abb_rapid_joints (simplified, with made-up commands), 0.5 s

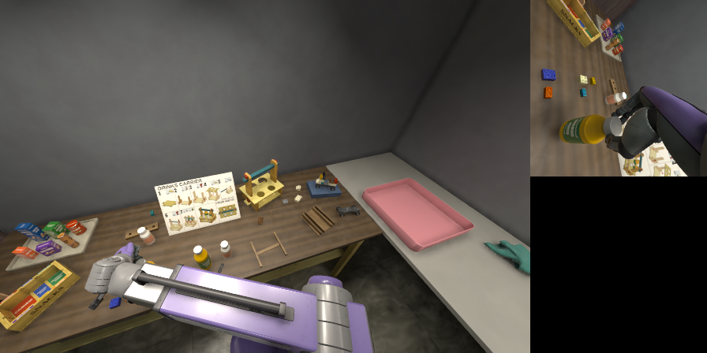R joints -61 90 66 -33 -63 24, 440 506 213, 22 -27 -94, 78 62 0, 26, tips 16 24 122, 24 65 123, 6 63 122, -8 28 65, -17 31 57. Torso joints 691. Base. Camera 35 147 897, 70 -23 -67, -31 -95 0
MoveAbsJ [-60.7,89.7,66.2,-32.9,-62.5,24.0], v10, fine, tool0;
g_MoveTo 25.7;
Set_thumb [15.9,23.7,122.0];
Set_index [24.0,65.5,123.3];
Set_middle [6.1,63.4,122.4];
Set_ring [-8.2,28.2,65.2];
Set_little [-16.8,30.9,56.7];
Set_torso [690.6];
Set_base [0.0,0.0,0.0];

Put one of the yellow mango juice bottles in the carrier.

MoveAbsJ [-60.7,91.4,66.9,-32.5,-64.1,22.9], v40, fine, tool0;
g_MoveTo 10.7;
Set_thumb [17.6,48.8,113.5];
Set_index [21.6,49.4,119.1];
Set_middle [5.8,53.8,117.9];
Set_ring [-8.2,29.2,63.1];
Set_little [-16.3,31.0,57.4];
Set_base [0.0,-0.2,0.0];
